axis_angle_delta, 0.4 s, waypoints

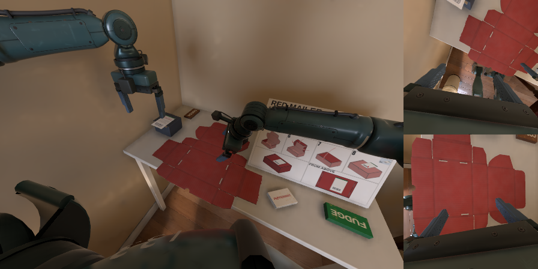R 495 45 130, 29 35 -89, 95 -2 30, 110. L 426 300 284, 0 0 -100, 0 -100 0, 110. Base. Camera 111 23 508, 73 21 -65, 27 -96 0

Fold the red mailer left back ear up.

right position: -4.3 -6.2 -3.0; rotation: -0.59 0.66 -0.46 27.7
left position: 0.0 0.0 0.0
